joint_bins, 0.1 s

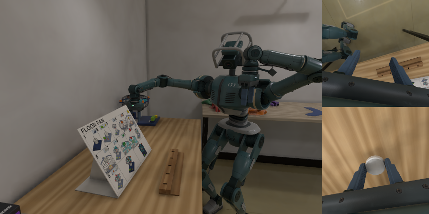R joints 102 45 -110 66 -78 83 164, 569 -360 119, 1 0 -100, 57 -82 0, 42. L joints 152 59 -125 107 -56 102 141, 369 301 330, 0 -1 -100, 99 16 0, 68. Torso joints 300. Base. Camera 1194 739 507, -59 -77 -23, -79 61 0

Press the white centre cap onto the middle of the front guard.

135 139 128 132 127 135 127 75 128 128 128 128 128 128 128 158 128 128 128 128
